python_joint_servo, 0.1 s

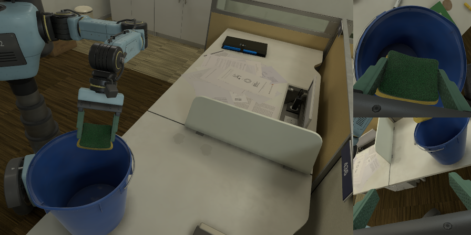R joints 87 33 -36 130 -85 84 56, 314 -30 1263, 30 75 -58, 74 -57 -35, 110. L joints 99 53 -87 83 95 -68 -155, 597 301 1092, 47 -28 -84, -15 -96 23, 75. Torso joints 274. Camera 1096 331 1577, -70 28 -66, 31 95 7
right.servo_j([1.520, 0.582, -0.636, 2.262, -1.480, 1.462, 0.977])
right.gripper.move(0.110)
left.servo_j([1.730, 0.932, -1.518, 1.450, 1.650, -1.187, -2.708])
left.gripper.move(0.075)
torso.move(0.274)

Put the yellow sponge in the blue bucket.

right.servo_j([1.519, 0.582, -0.637, 2.261, -1.480, 1.461, 0.976])
left.servo_j([1.711, 0.913, -1.519, 1.425, 1.666, -1.196, -2.711])
left.gripper.move(0.073)
